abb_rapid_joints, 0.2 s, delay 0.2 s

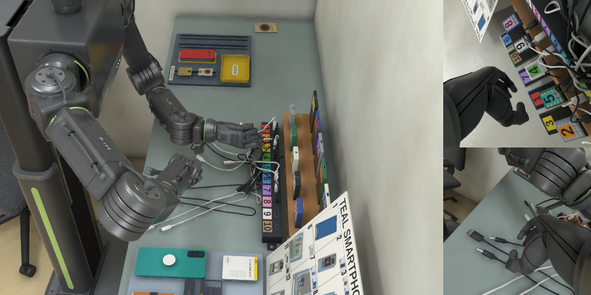R joints 83 51 -128 126 75 -23 -7, 290 -97 51, -19 1 -98, 13 99 -1, 13, tips 14 21 90, 14 58 91, 5 37 62, -8 34 56, -17 33 50. L joints 9 13 -57 108 -68 -62 0, 485 36 139, 78 60 -15, -62 77 -17, 13, tips 14 -22 90, 14 -57 91, 5 -36 62, -8 -34 56, -18 -33 50. Torso joints 791. Base. Camera 492 -991 1109, -7 70 -71, 99 11 0
T_ROB_R: MoveAbsJ [83.2,51.0,-128.5,125.6,74.9,-22.8,-7.5], vmax, fine, tool0;
T_ROB_R: g_MoveTo 13.4;
T_ROB_R: Set_thumb [14.3,21.2,90.2];
T_ROB_R: Set_index [14.3,57.8,91.2];
T_ROB_R: Set_middle [5.4,36.6,61.9];
T_ROB_R: Set_ring [-8.1,33.6,55.7];
T_ROB_R: Set_little [-17.5,33.1,49.8];
T_ROB_L: MoveAbsJ [8.6,12.9,-56.9,107.7,-68.5,-61.5,-0.3], vmax, fine, tool0;
T_ROB_L: g_MoveTo 12.6;
T_ROB_L: Set_thumb [14.2,-21.6,90.2];
T_ROB_L: Set_index [14.3,-57.3,91.5];
T_ROB_L: Set_middle [5.5,-36.4,62.5];
T_ROB_L: Set_ring [-8.5,-33.8,55.6];
T_ROB_L: Set_little [-18.0,-33.2,50.2];
Set_torso [791.5];
Set_base [0.0,0.0,0.0];

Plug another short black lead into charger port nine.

T_ROB_R: MoveAbsJ [75.1,48.6,-125.0,119.3,98.3,-25.0,-28.3], vmax, fine, tool0;
T_ROB_R: g_MoveTo 13.6;
T_ROB_R: Set_thumb [14.0,21.2,90.3];
T_ROB_R: Set_index [13.7,58.5,91.9];
T_ROB_R: Set_middle [5.5,36.6,62.0];
T_ROB_R: Set_ring [-8.1,33.8,54.8];
T_ROB_R: Set_little [-17.8,33.1,49.3];
T_ROB_L: MoveAbsJ [8.6,12.9,-56.9,107.8,-68.5,-61.5,-0.4], vmax, fine, tool0;
T_ROB_L: Set_thumb [13.7,-21.1,90.5];
T_ROB_L: Set_index [14.5,-57.6,91.5];
T_ROB_L: Set_middle [5.5,-37.0,62.4];
T_ROB_L: Set_ring [-8.5,-33.9,55.9];
T_ROB_L: Set_little [-17.2,-33.3,50.2];
Set_base [-0.1,-0.2,0.0];
